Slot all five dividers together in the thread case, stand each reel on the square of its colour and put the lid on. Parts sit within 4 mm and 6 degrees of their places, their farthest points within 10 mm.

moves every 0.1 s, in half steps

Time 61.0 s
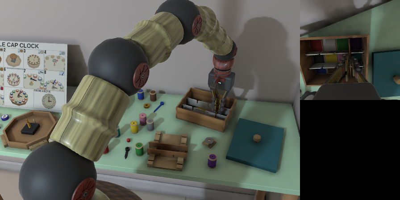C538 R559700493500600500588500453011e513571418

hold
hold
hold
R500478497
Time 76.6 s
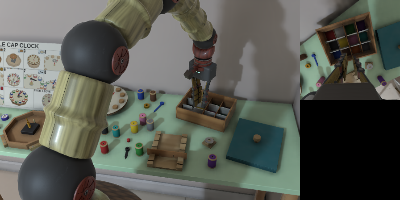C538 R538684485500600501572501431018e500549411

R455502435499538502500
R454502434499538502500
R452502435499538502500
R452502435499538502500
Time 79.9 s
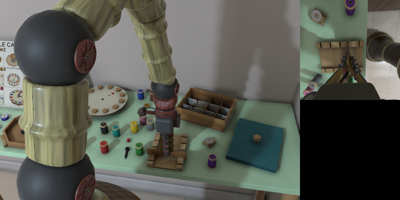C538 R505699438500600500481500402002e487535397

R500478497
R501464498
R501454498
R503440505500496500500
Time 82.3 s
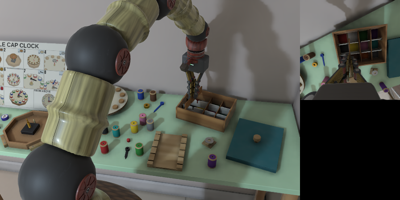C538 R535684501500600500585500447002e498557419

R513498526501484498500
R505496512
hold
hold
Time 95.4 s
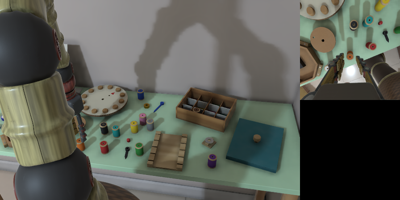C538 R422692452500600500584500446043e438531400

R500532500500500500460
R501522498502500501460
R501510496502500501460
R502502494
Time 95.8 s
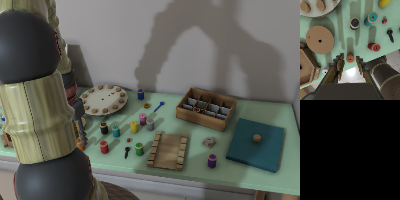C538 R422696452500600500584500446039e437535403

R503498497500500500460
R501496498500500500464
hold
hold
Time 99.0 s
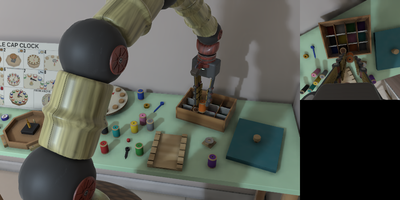C538 R543679484498600499584501446028e501546409

R546498510
R520496504
R503496500
hold
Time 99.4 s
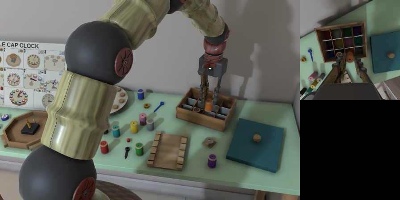C538 R548679484499600500584501446028e505549410

hold
hold
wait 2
R497496500
hold
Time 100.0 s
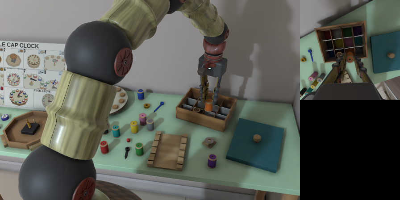C538 R548679485499600500584501446028e505549410

hold
hold
R500508497
R500520497
R500536497502500501500
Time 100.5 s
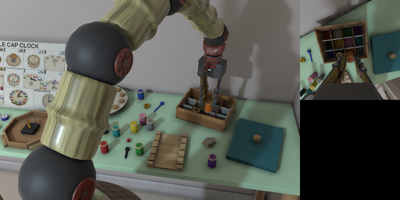C538 R548681485499600500584501446028e505551410

R498544499
R498548496
R497544497
R497532497
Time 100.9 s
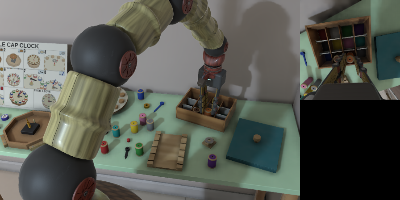C538 R548692485498600500584502446028e507557413

R498520499501500498510
R498508499501500498506
hold
hold
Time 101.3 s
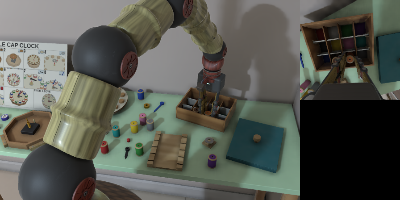C538 R547695485499600500584501446034e507559414

hold
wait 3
R500496497
hold
hold
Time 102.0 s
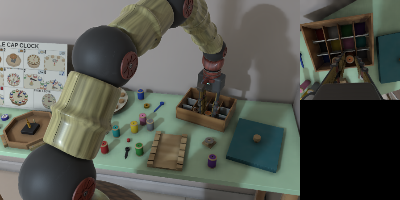C538 R548695485499600500584501446034e507559413

hold
R498486499
R498476499
R498466499
R498464493500500500509
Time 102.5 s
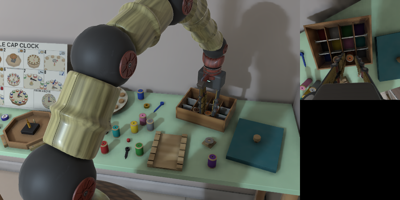C538 R548691485499600501584501446034e506556413

R498460480500498500500
R496460458
R493472427500498500500
R491486400500496500500
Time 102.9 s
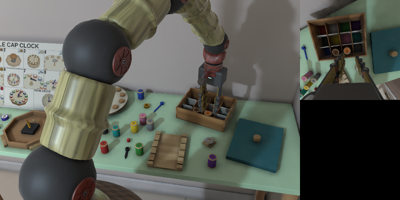C538 R547684476499600501585501447040e505547406

R490500386498494499500
R491504384498494499500
R490508386497496500500
R490508389499496502500
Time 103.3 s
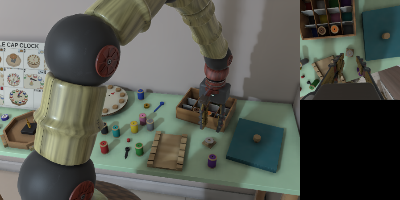C538 R546686452500600501587501450043e505537395

R491506392500494500500
R491504400498496499500
R492502424497498500500
R494502451497498500500
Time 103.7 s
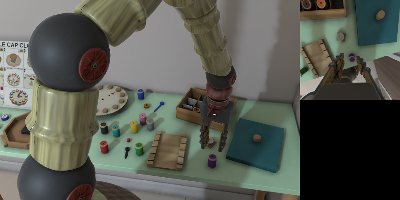C538 R544687431500600501588501453043e505532385

R496500476
hold
hold
R498510499
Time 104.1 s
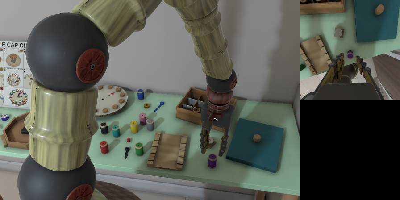C538 R544688428500600500588500453043e505531384

R498524499
R498534499
R498534499500500500460
R498524499501500498460
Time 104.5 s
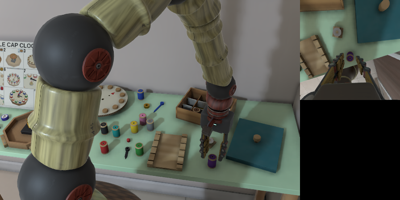C538 R544695428499600500588500453043e508536387

R498510499501500498460
hold
hold
R498496499500500500460
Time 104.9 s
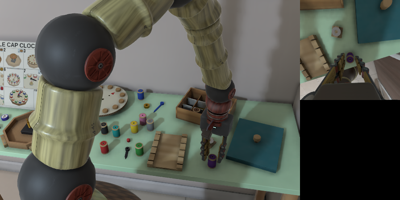C538 R544696428500600500588500453033e508537387

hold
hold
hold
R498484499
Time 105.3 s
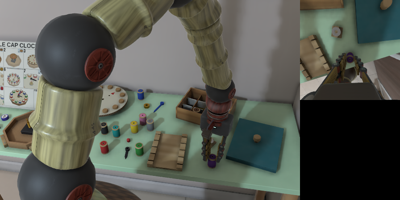C538 R544696428500600500588500453028e509537387

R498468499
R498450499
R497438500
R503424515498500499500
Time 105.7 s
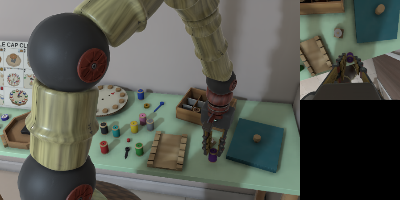C538 R544687428500600500588500453028e505531384

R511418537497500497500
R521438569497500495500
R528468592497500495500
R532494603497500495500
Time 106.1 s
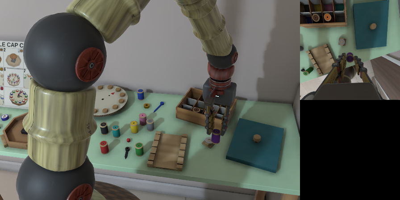C538 R548675442503600498588496453029e502529387

R534502603498500493500
R531504601498498490500
R531500601498498490500
R531500601499500492500
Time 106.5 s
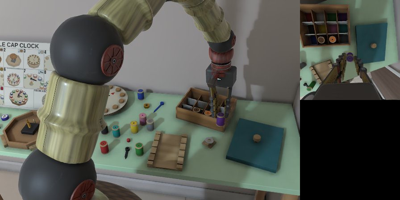C538 R555676462507600495588491454028e505540400

R533502602499500492500
R533504602499500492500
R531504601499500492500
R531504595499500492500
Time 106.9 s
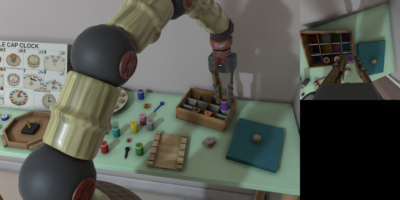C538 R562677484512599492588485454028e507555413

R526502586499500492500
R519500565501498493500
R513498541501498496500
R504496517
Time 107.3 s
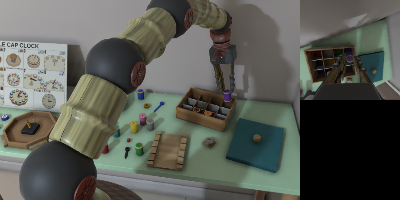C538 R567679502517598491587480455028e508570422

R500494503501500498500
hold
hold
R497508497
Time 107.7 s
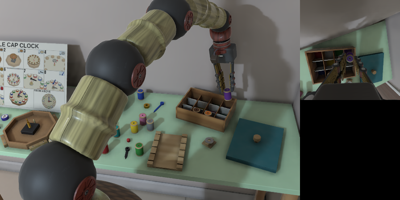C538 R567678503518598491587480455028e508570422

R497516497
R498524496
R500526497
R500530497
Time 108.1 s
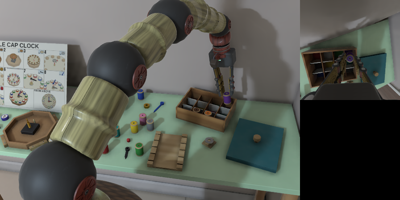C538 R567684502518598491587480455028e509574423

R497532497
R497530497
R497526497
R500518497501500498500
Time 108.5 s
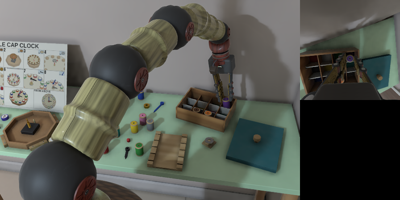C538 R567690503518598491587480455028e509578424

R498514496501500498510
R498504496500500500506
hold
hold
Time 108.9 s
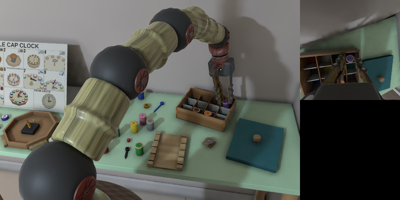C538 R567693502518598491587480454032e509580424

hold
hold
hold
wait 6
R497488497
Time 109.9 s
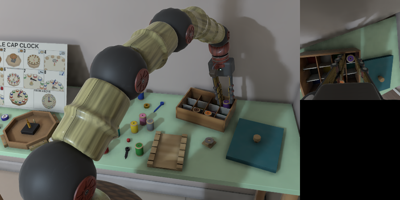C538 R567693502518598491587480454034e509580424

R497482497
R498476496
R497476495500500500509
R489468491
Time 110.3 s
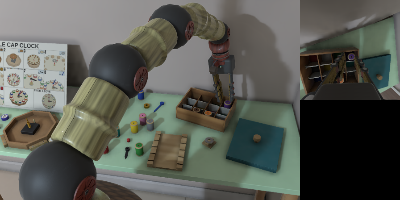C538 R567689502518598491587480454034e509577423

R479462485
R454466470502500501500
R430480453502500504500
R416490442501502506500
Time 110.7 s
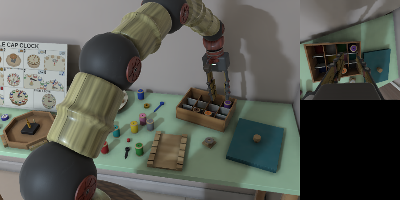C538 R558684496517598492587481454043e504563419

R412498441502500507500
R410502442502500507500
R412502441502500507500
R413502442502500507500
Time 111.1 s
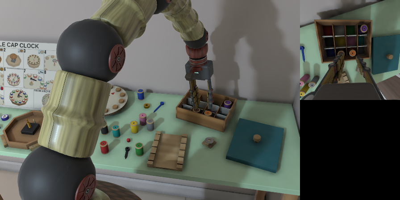C538 R540684484513599494588486454043e496549413

R412502441501500506500
R412500441501502506500
R412500441502502507500
R412502441502500507500
